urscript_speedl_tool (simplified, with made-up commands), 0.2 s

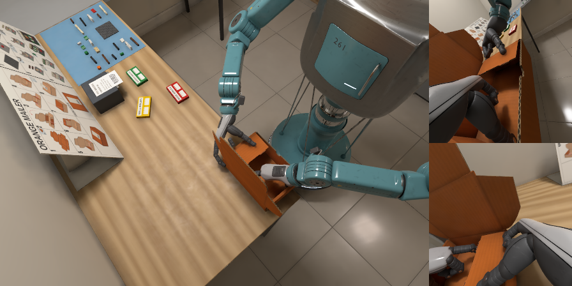R 33 832 371, 56 51 -66, -83 29 -48, 74, tips 17 -13 123, 21 42 63, 5 109 125. L 134 879 292, -3 100 0, 97 3 -25, 76, tips 13 16 121, 21 -42 63, 5 -109 123. Base. Camera 892, -5 89 45, 100 6 0

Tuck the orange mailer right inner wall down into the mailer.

right: speedl(in_tool([-0.014, 0.006, 0.005, -0.36, -0.52, -0.09]), a=5)
right: rq_move(66)
right: set_thumb([0.000, 0.000, 0.000])
right: set_index([0.000, 0.000, 0.000])
right: set_middle([0.000, 0.000, 0.000])
left: speedl(in_tool([0.000, 0.000, 0.000, 0.00, 0.00, 0.00]), a=5)
left: rq_move(92)
left: set_thumb([0.000, 0.000, 0.000])
left: set_index([0.000, 0.000, 0.000])
left: set_middle([0.000, 0.000, 0.000])
set_base([0.000, 0.000, 0.00])
